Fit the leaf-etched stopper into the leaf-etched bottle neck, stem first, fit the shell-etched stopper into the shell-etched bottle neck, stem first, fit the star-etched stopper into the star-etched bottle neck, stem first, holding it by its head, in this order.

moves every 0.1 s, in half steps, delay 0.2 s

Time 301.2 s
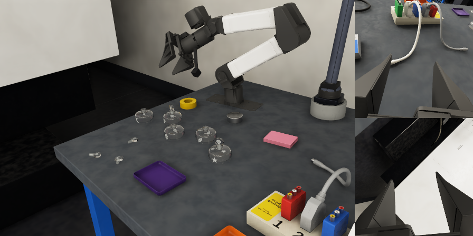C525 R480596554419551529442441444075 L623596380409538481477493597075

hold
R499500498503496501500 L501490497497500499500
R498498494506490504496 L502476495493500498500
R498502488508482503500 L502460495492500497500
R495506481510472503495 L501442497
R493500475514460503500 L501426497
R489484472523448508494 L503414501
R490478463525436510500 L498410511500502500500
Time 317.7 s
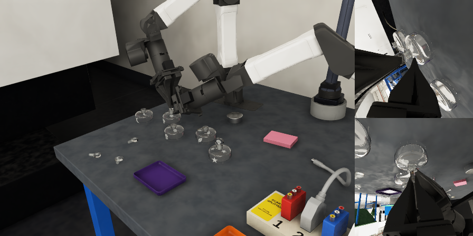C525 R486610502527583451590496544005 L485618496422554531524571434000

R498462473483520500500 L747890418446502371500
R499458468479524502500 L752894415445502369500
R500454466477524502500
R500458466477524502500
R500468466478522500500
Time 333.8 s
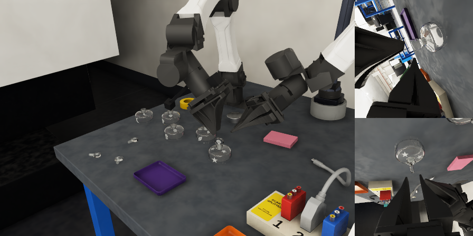C525 R514605445551582473551497586021 L522608440420543458558575468000

R523548493502502493497 L469526497500502504500
R522546491 L466530496500502504500
R520540490502500493493 L465532492
R517532489500500494500 L465528492500502504500
R516526492500500494496 L467526493500502504500
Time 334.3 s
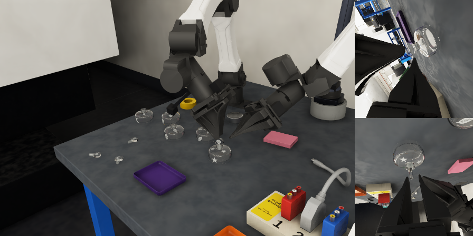C525 R516609445551582473551496586018 L520614440421544457559574467000

L474526495499502503500
R514520497502500493497 L482530498499504498500
L495544498498504490500
L507556497496504484500
L515564499496504478500
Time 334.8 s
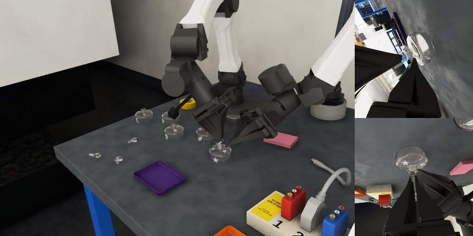C525 R516610444551581472551497586005 L518618439421544457559574467000

L523570498
R515520501502500493504 L523570498497504475500
L523570498
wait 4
L545606493493506460500
L569642490491508443500
L596674489490510429500
R516514498 L625704486488512413500
R513486489492502495500 L659736484486514396500
R510458477483504494500 L694766481484516382500
R512440470476508494500 L729792478485518366500
R514428465471512492500 L759814477484520354500
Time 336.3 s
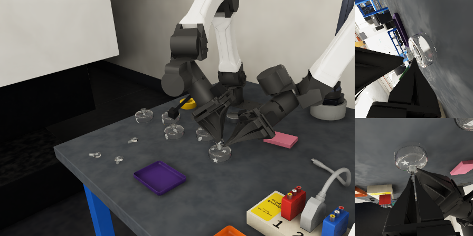C525 R516610443551581472552498585005 L517619439421543456559573466000

R516422459467514491500 L768818478485520351500
R518416457465518492500 L769812480
R517416455464516490500
R517434455467514491500
R514464469
